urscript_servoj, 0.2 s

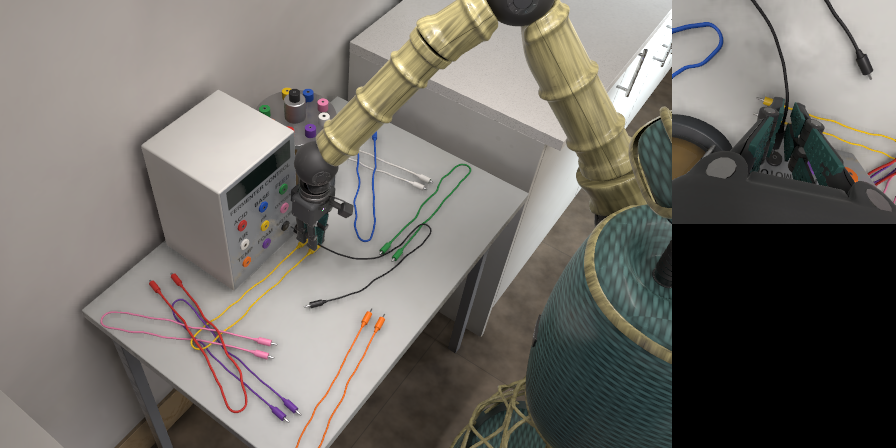R joints 146 6 17 112 -27 -36 52, 696 -120 77, 6 -1 -100, 33 94 1, 12. Torso joints 459. Base. Camera 357 805 1283, 19 -62 -76, -95 -31 2
servoj([2.5516, 0.1100, 0.2986, 1.9481, -0.4750, -0.6370, 0.9056])
rq_move(227)
set_torso([0.459])
set_base([0.000, 0.000, 0.0000])

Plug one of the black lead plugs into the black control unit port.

servoj([2.5469, 0.1073, 0.3034, 1.9403, -0.4745, -0.6406, 0.9017])
rq_move(254)
set_base([0.000, 0.000, -0.0003])
